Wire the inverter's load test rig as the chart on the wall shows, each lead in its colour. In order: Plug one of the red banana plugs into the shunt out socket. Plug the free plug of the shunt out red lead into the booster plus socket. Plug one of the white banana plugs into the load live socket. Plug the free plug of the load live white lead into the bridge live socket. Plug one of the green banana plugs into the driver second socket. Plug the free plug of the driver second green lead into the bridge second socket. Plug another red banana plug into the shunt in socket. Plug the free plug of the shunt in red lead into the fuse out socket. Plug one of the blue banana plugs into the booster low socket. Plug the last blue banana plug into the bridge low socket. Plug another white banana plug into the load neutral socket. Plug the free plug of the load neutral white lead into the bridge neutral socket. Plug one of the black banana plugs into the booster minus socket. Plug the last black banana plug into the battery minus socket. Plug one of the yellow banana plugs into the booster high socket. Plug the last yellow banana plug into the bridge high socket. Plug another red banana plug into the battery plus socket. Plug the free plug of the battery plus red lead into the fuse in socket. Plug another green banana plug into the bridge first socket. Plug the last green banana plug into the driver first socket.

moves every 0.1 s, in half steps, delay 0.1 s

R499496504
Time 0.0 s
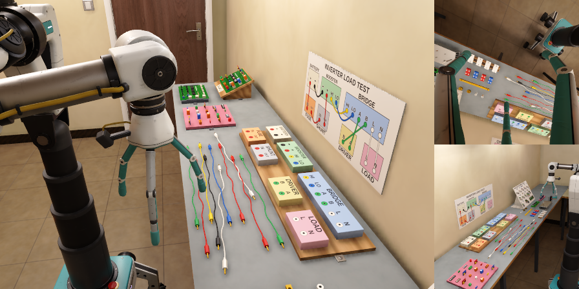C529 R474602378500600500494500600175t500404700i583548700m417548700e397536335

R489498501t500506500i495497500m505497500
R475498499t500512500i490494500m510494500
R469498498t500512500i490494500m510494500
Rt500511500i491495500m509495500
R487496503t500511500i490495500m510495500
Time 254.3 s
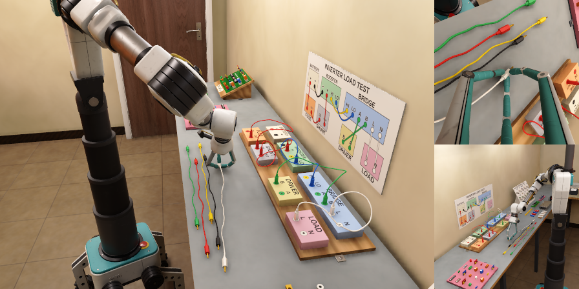C529 R504669525494586551580474554010t500489698i511507699m491506699e481553418

R497476500m515488493
R496490502502500501500
hold
hold
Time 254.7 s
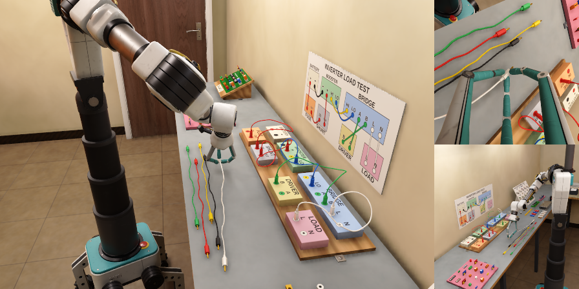C529 R504664525494586551580474554010t500489698i511507699m491506699e481551416

hold
R499472494498500499500t500511496i488491495m513488493
R504444485497498497500t500509497i490492496m511489494
R513404475492494494500t500508497i491493496m510490495
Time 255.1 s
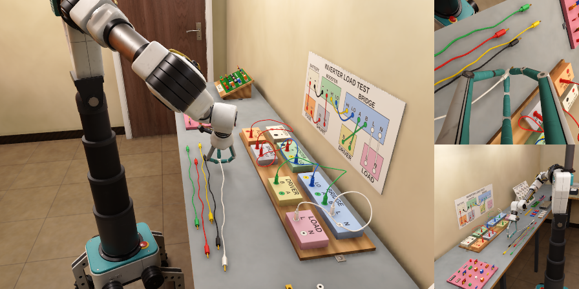C529 R503664525493586551580474554010t500489698i511507699m491505699e481551416

R518378463485488487500t500508498i492494497m508491496
R532366443475478480500i493496497
R541372422466470472500i494496498m507492497
R557398397461464465500i495496498
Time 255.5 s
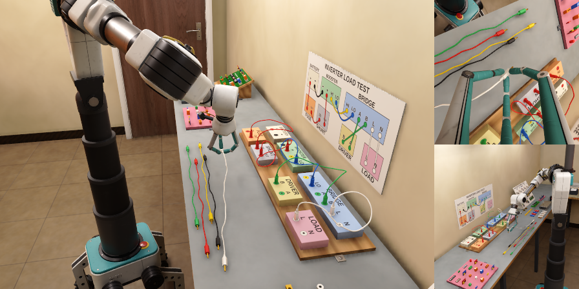C529 R507648519496589546576473559011t500488699i512506699m491505698e479541411

R566428378458460463500t500510497i494495498m508491496
R574454364457460461500t500508497i496496498m507492496
R577470358454460462500
R578480357454460462500
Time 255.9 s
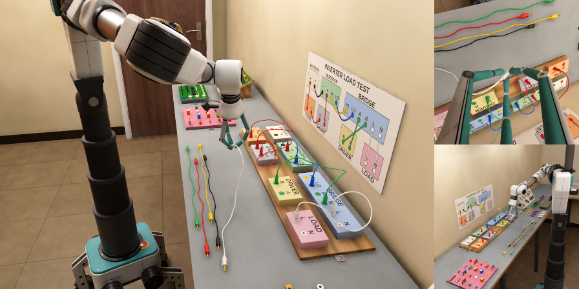C529 R517635500506596526557475578011t500488699i512507699m491505699e475531405

R578484357454460462500i496497499
R579486355455460460500
R578486354455460460500
R576488353455460460500
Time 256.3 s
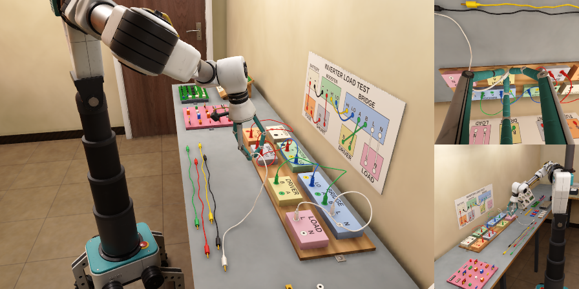C529 R529633479521597508537484591011t500488698i512507699m491505699e469526401

R576488353455460460500e460468477
R576490353455460460500e461472478
R575494354455462460500e465476479
R572512357457462461500e478488489
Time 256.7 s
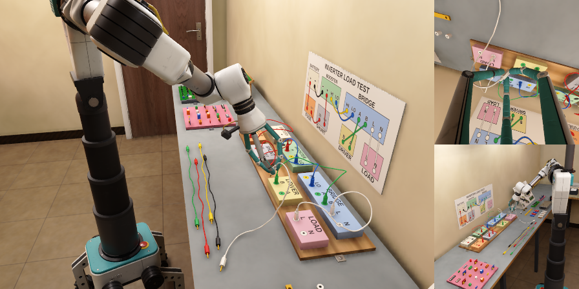C529 R545631452543590491512504599011t500488698i512507699m491505699e463521397

R567536366460464464500i497496499
R554566391469470472500
R537586421477478478500t499509497i497496498m508491496
R520590454t499508498i498498499m507492497
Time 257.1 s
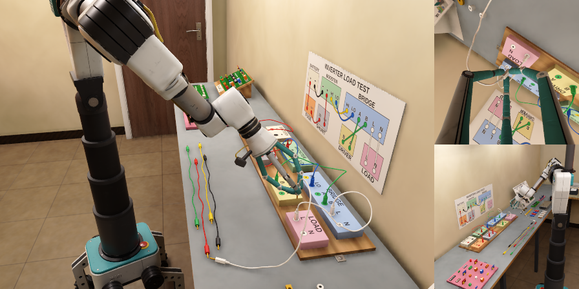C529 R556633433560578483498523597011t500488698i511506699m491505699e461520396

R509582476492492494500t499508498
R505566488
R502550494t499508497
R500536497
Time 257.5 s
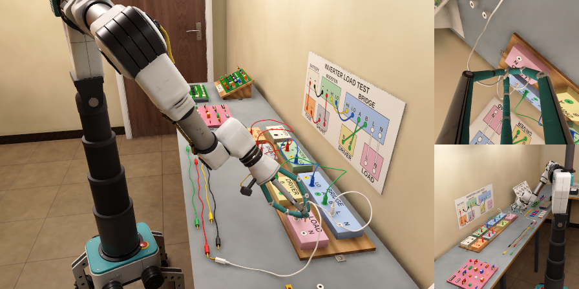C529 R561648424567572482492531595011t500488699i511505699m490505699e465527399

R498524499
R497514500
hold
Rt499507498i498499500m508491496
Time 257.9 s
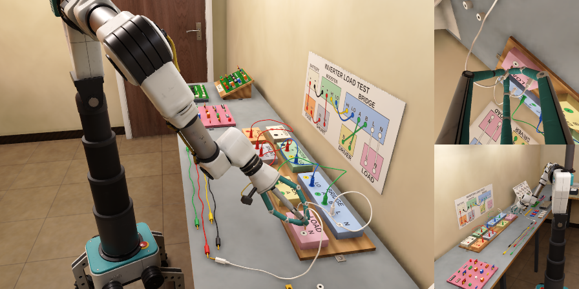C529 R561653423567572482492531595010t500489698i511506699m490505699e467530400

hold
hold
hold
hold
